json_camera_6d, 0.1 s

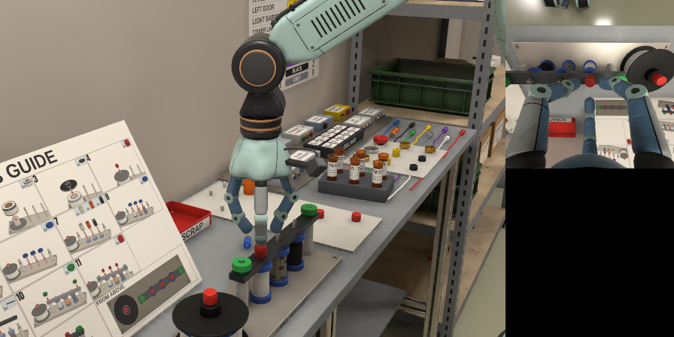R 13 91 914, 1 94 35, -87 18 -46, 33, tips 0 -25 147, 21 12 147, -21 12 146. Base. Camera 543, 0 -94 -35
{"arm": {"position": [0.013, 0.091, 0.914], "rotation": [0.490, 0.302, -0.818, -0.872, 0.176, -0.458], "gripper": 0.033, "thumb": [0.000, -0.025, 0.147], "index": [0.021, 0.012, 0.147], "middle": [-0.021, 0.012, 0.146]}, "base": [0.000, 0.000, 0.000]}

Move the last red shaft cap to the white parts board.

{"arm": {"position": [0.012, 0.094, 0.916], "rotation": [0.490, 0.301, -0.818, -0.871, 0.174, -0.459], "gripper": 0.033, "thumb": [0.000, -0.026, 0.147], "index": [0.021, 0.013, 0.147], "middle": [-0.021, 0.012, 0.146]}, "base": [0.000, 0.000, 0.000]}
